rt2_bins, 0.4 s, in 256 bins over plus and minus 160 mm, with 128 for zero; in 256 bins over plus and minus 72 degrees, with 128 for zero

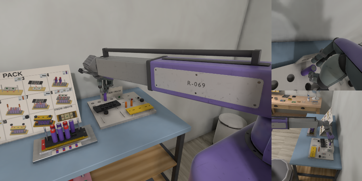R 854 130 899, 0 0 -100, 62 -78 0, 20, tips 14 30 122, 23 65 123, 6 65 123, -8 31 78, -18 32 70. Base. Camera -9 409 1317, 79 -45 -42, -50 -87 0

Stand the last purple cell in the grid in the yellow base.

0 128 128 121 128 128 128 201 128 128 128 128 128 128 128 128 128 128 128 128 128 128 128 128 128 128
